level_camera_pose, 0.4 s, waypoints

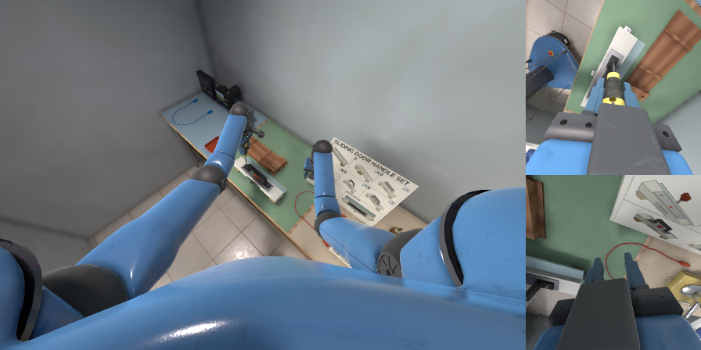R 248 791 470, 0 100 0, 97 0 -23, 40. L -91 689 566, 0 100 0, 43 0 90, 33. Base. Camera 1684, 0 86 52, 100 0 0
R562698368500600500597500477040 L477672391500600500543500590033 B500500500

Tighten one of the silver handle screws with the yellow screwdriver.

L476673391500600500597500522023
